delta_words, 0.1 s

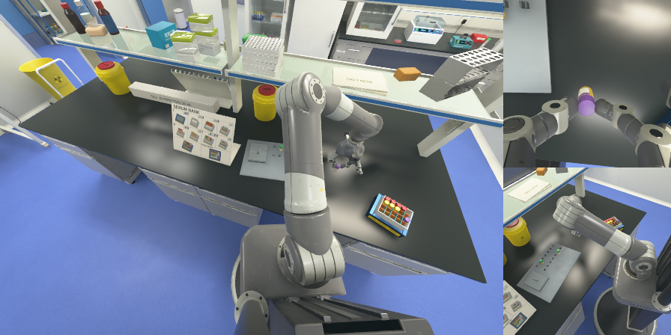R 461 728 501, 6 100 0, 98 -6 -17, 16, tips 0 -22 175, 30 94 176, 0 18 177, -30 102 174. Base. Camera 892, 0 83 56, 100 0 0

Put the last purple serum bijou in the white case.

R right 37 near 38 tipnear 1 cw 4 close 15t500508497i500500500m500488495r500506496 B500500500
